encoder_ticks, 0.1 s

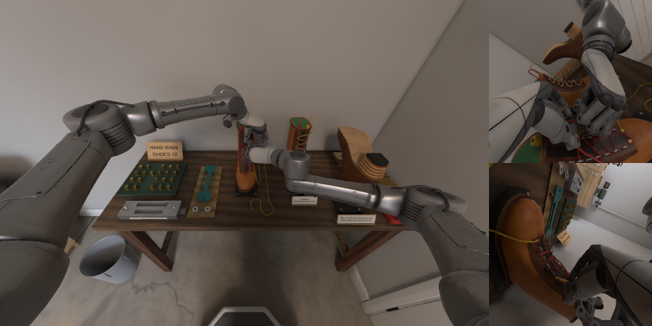R joints 50 48 -68 107 -12 -24 -2, 712 -45 189, 96 9 -25, -10 99 -3, 0, tips 19 44 123, 19 60 125, 7 47 74, -11 44 65. L joints 85 35 -72 84 97 -52 -28, 720 -45 210, 18 0 -98, -5 100 -1, 6, tips 17 -35 122, 19 -67 124, 6 -47 80, -11 -44 71. Torso joints 673. Base. Head 0 42. Camera 140 -1 618, 74 0 -67, 0 -100 0
2618,2592,1270,3270,1906,1769,2022,0,19,44,123,19,60,125,7,47,74,-11,44,65,3014,2446,1227,3004,3156,1460,1733,6,17,-35,122,19,-67,124,6,-47,80,-11,-44,71,673,0,0,2048,2048,2525

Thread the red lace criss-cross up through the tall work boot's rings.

2618,2592,1270,3270,1906,1769,2022,0,20,52,120,20,53,122,7,47,73,-11,44,66,3015,2446,1227,3006,3155,1460,1735,6,17,-35,122,19,-66,124,6,-47,80,-11,-44,72,673,0,0,2048,2048,2525
